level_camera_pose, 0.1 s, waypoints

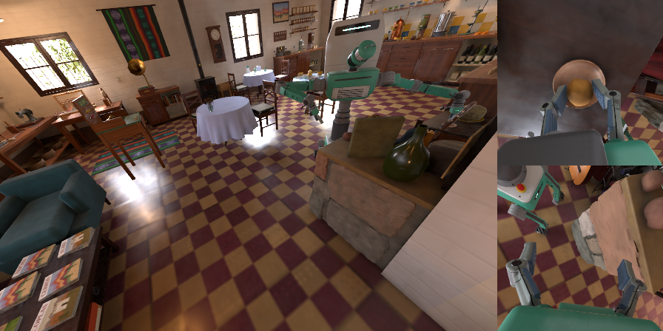R 533 659 1392, 44 87 -20, -4 -21 -98, 116. L 1661 828 1384, 2 99 -16, -54 -13 -84, 40. Base. Camera 1136, -9 60 80, 99 15 0
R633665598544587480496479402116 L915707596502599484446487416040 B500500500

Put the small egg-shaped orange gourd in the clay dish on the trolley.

R633665598545587479496479402116 L915709596502599484446487417034 B500501500
